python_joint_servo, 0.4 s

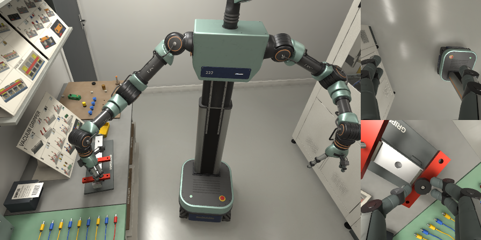R joints 23 43 55 -138 85 100, 482 -590 97, 4 3 -100, 56 83 5, 31, tips 0 -24 145, 12 24 146, -12 24 147. L joints -13 64 100 -118 81 -81, 378 502 138, 0 0 -100, 0 -100 0, 126, tips 0 75 145, 12 -74 147, -12 -74 147. Torso joints 880. Base. Camera 1123 -143 1046, -75 -5 -66, -7 100 1
right.servo_j([0.408, 0.751, 0.952, -2.416, 1.480, 1.752])
right.gripper.move(0.031)
right.move_thumb(0.000, -0.024, 0.145)
right.move_index(0.012, 0.024, 0.146)
right.move_middle(-0.012, 0.024, 0.147)
left.servo_j([-0.235, 1.116, 1.747, -2.056, 1.416, -1.411])
left.gripper.move(0.126)
left.move_thumb(0.000, 0.075, 0.145)
left.move_index(0.012, -0.074, 0.147)
left.move_middle(-0.012, -0.074, 0.147)
torso.move(0.880)
base.move(0.000, 0.000, 0.000)

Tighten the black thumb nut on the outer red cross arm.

right.servo_j([0.484, 0.725, 0.857, -2.464, 1.512, 0.835])
right.gripper.move(0.036)
right.move_thumb(0.000, -0.026, 0.145)
right.move_index(0.012, 0.026, 0.146)
right.move_middle(-0.012, 0.025, 0.147)
base.move(0.000, 0.000, 0.001)
